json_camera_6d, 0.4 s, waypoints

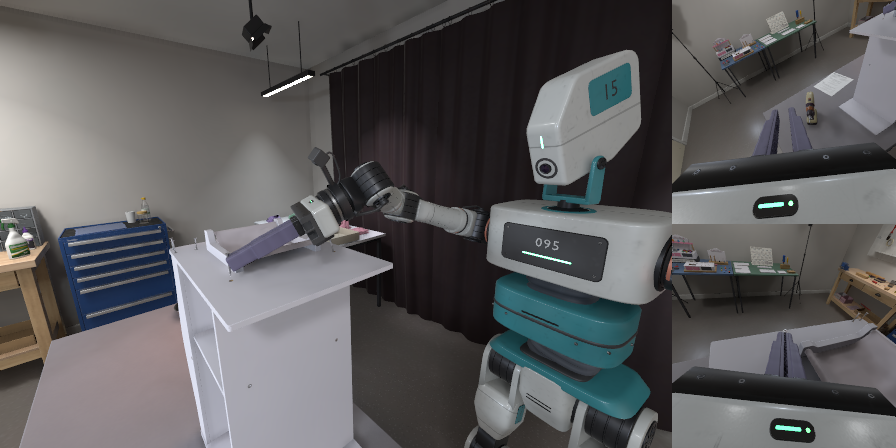R -161 58 452, -86 49 -13, -26 -20 95, 2. L 384 72 136, -80 57 -19, -27 -6 96, 18. Base. Camera 703, -3 -98 -22
{"right": {"position": [-0.161, 0.058, 0.452], "rotation": [-0.442, -0.845, -0.301, -0.255, -0.204, 0.945], "gripper": 0.002}, "left": {"position": [0.384, 0.072, 0.136], "rotation": [-0.534, -0.822, -0.198, -0.266, -0.058, 0.962], "gripper": 0.018}, "base": [0.000, 0.000, 0.000]}

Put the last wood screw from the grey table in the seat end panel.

{"right": {"position": [-0.160, 0.074, 0.456], "rotation": [-0.443, -0.845, -0.301, -0.256, -0.202, 0.945], "gripper": 0.000}, "left": {"position": [0.384, 0.072, 0.137], "rotation": [-0.534, -0.822, -0.197, -0.266, -0.058, 0.962], "gripper": 0.018}, "base": [0.000, 0.000, 0.000]}
